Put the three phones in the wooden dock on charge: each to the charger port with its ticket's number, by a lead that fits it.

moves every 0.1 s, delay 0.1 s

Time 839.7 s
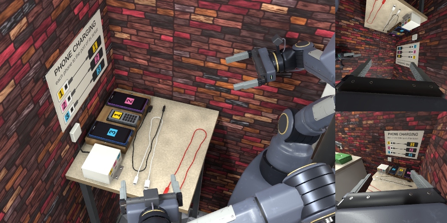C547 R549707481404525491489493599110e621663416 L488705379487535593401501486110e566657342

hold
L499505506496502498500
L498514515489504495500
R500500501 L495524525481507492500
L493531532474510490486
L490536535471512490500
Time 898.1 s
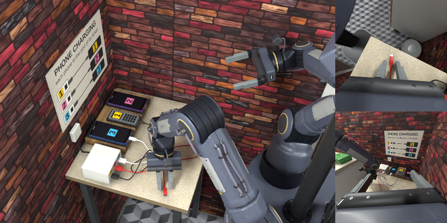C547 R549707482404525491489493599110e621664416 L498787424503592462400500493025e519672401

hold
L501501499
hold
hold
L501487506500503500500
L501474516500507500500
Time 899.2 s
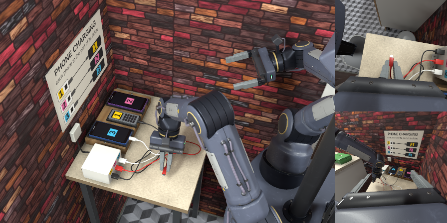C547 R549707482404525491489493599110e621664416 L497776439489593464404500528011e526671405

L499492553500535500500
L498495555501535500500
L498497555501534500500
L497499556501534500500
L497500555501534500500e496519519
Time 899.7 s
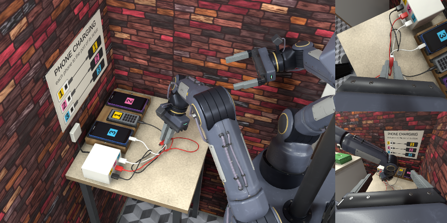C547 R549707482404525491489493599110e621664415 L496772467470593477439501579011e528677415

L496501555501535500500e494520517
L494503554501535500500e493521517
L493505551501536500500e492522515
L491507547501534501500e490523513
L488509543501529501500
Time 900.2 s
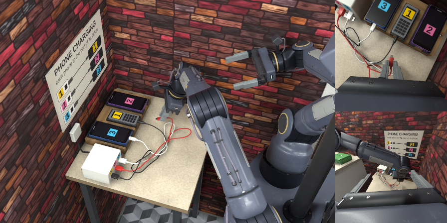C547 R549707482404525491489493599110e621664416 L494774495463593498497501600011e525688425

L485510538501522500500
L484510527501513500500
L486508515501505500500
L492504506
hold
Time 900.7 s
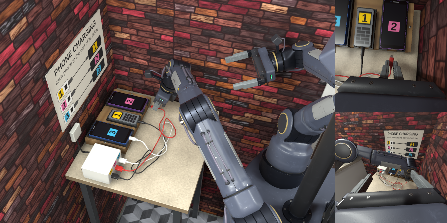C547 R549707482404525491489493599110e621664415 L487779512464593511530500595011e521701431

hold
hold
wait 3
L497500498
L493500498500500499500
L492500499
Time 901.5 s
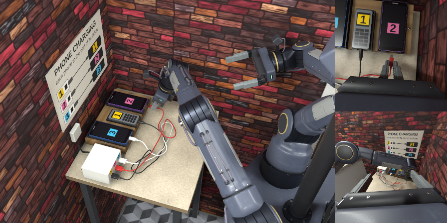C547 R549707482404525491489493599110e621664415 L486779513464593512530500595011e521703432

L493499500
L494499501
L492498501
L490499502
L487499503
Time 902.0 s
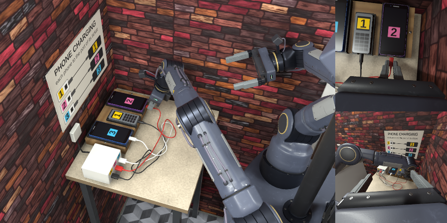C547 R549707482404525491489493599110e621664415 L483780513465593511530500595011e519705432

L488499502
hold
L495499500
L498499498
L501499498
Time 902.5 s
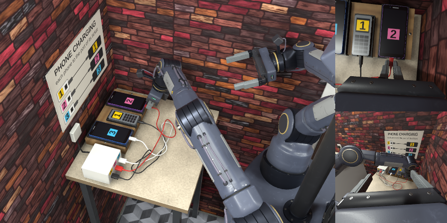C547 R550707482404525491489493599110e621664416 L481779513466594511530500595011e519707433

L502499497
hold
L502499498
hold
hold
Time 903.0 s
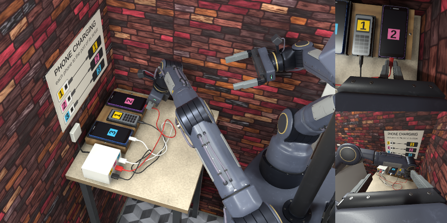C547 R549707482404525491489493599110e621664416 L481780513465593512530499595011e519705432

hold
L501499498500500500510
L501499498500500500509
hold
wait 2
L501499499
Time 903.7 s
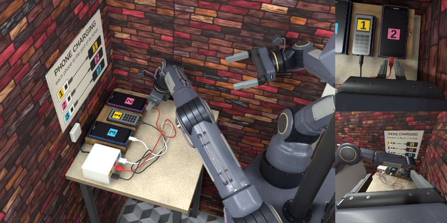C547 R549707482404525491489493599110e621664415 L482780513465593512530500595021e519705432

L502497499
L505487496
L510474492500500500507
L515461484
L519454476500500500534
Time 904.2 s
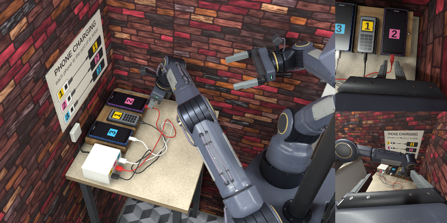C547 R549707482404525491489493599110e621664415 L484773511465593512530500595020e520701430

L518454467
L516460461500500500530e501459463
L513468462
L510476466499500500503
L507485475
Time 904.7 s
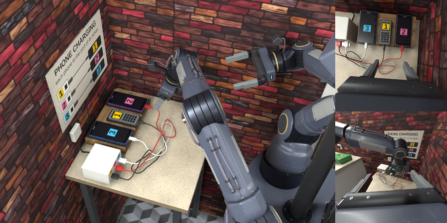C547 R549707482404525491489493599110e621664416 L492753494464593512531499595070e522679414

L505490482
L503494490
hold
hold
hold
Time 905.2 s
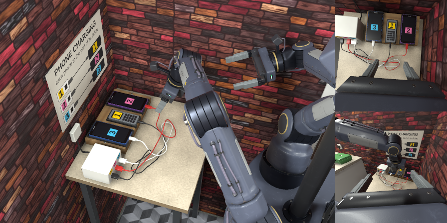C547 R549707482404525491489493599110e621664415 L494749488464593511531500595070e523674407

hold
hold
hold
hold
hold
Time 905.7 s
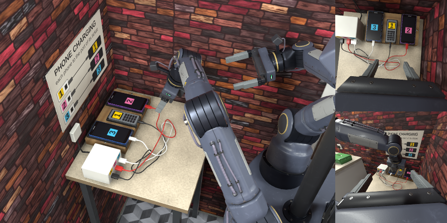C547 R549707482404525491489493599110e621664415 L494749488464593511531500595070e523674407

hold
hold
hold
hold
hold
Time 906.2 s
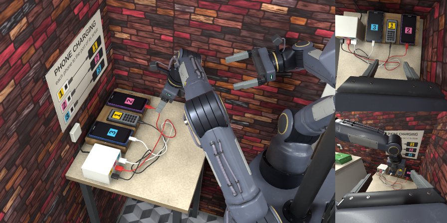C547 R549707482404525491489493599110e621664415 L494749488464593511531500595070e523674407

done
